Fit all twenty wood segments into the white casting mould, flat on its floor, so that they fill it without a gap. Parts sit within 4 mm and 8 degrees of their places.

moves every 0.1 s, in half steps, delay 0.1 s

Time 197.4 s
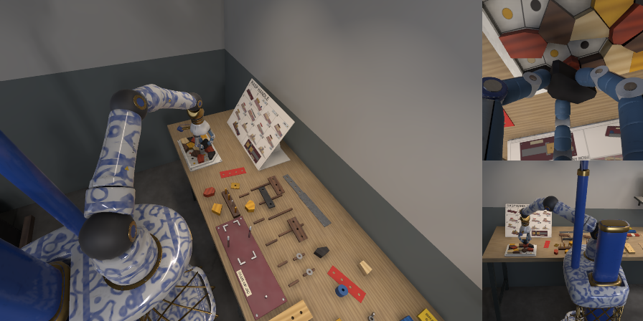C547 R460689453508599507529491595030t500478646i521512646m480512646e425590382

R480500524502428500500
R486506520500442500500
R490510514500460500500
R494514508500480500500
R498514502500492500500t500501500i491498497m508498497
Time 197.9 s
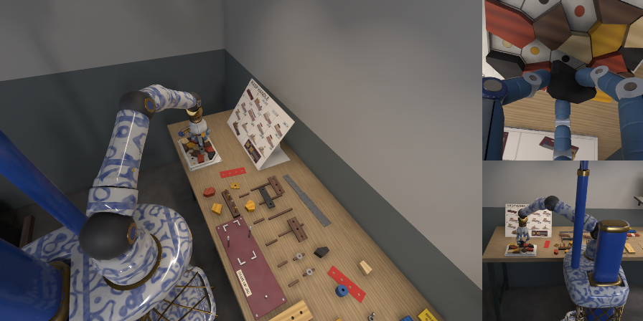C547 R456691458503599511477490597030t500478646i521512646m480512646e430591383

hold
Rm509498497
Rt500501500i489497496
hold
R500500500
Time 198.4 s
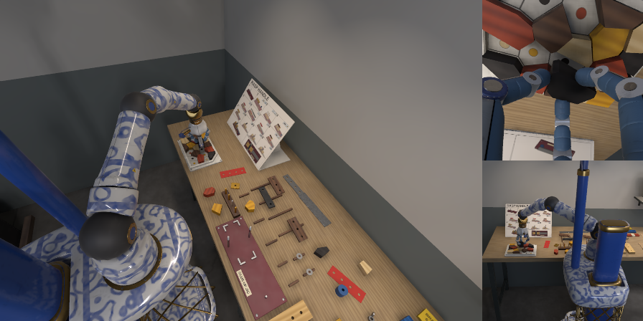C547 R456693458503599511475490596031t500477646i521512646m480511646e431592383

R500502500498492500500i490497496
R500506500496486500500
R500512500496490500500
R500516498
R500518500
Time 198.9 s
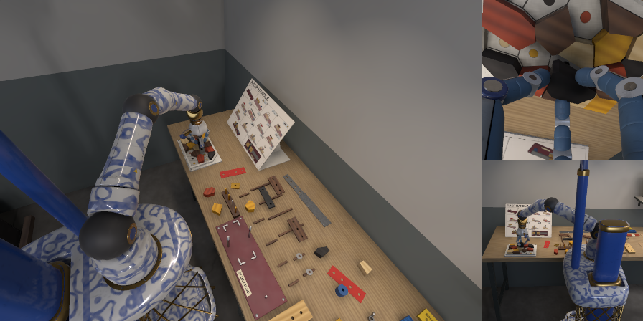C547 R456695459502600509469492595031t500477646i521512646m480511646e432594384

R500518500
R500518500
R500516498e496512506
R500510498e494508504
hold
